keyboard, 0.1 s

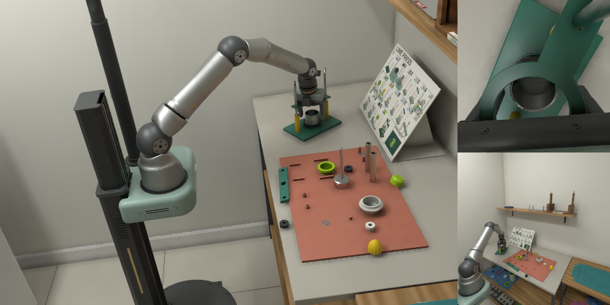R 198 1027 1810, 7 98 16, 90 0 -44, 78. Base. Camera 1086, -7 54 84, 99 13 0

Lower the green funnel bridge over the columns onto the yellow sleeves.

> f3 x9
